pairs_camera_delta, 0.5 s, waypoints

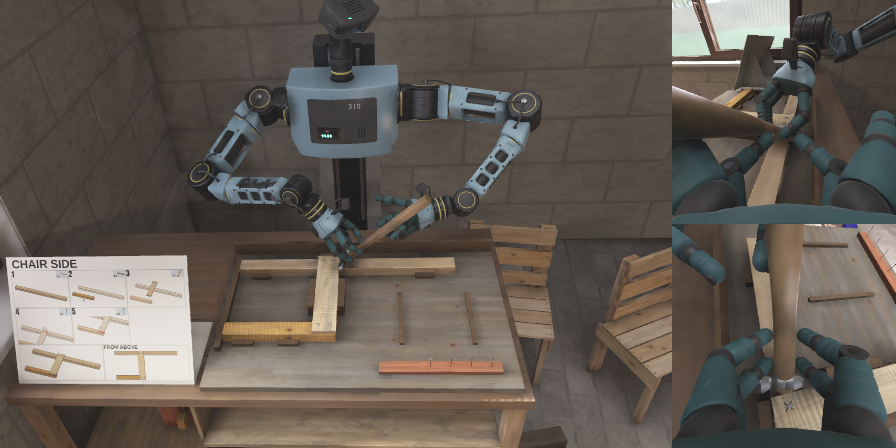R 51 68 1519, 70 69 19, -25 48 -84, 24, tips 19 -19 132, 19 22 131, -19 20 132, -19 -21 131. L 121 -3 1499, -97 24 -2, -15 -56 81, 112, tips 19 91 117, 19 -92 115, -19 -19 131, -19 20 131. Base. Camera 1083, -6 -79 -61

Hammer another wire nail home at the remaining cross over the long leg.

R: position x=+0 y=+0 z=+0 grip=-23 thumb thumb_x=+0 thumb_y=+29 thumb_z=-15 index index_x=+0 index_y=-41 index_z=-23 middle middle_x=+0 middle_y=-41 middle_z=-25 ring ring_x=+0 ring_y=+41 ring_z=-24 | L: position x=+0 y=+0 z=+0 rotation rx=-0.1 ry=+0.1 rz=-0.1 thumb thumb_x=+0 thumb_y=+0 thumb_z=+0 index index_x=+0 index_y=+0 index_z=+0 middle middle_x=+0 middle_y=+0 middle_z=+0 ring ring_x=+0 ring_y=+0 ring_z=+0 | base forward=+0 left=+0 turn_left=+0.0
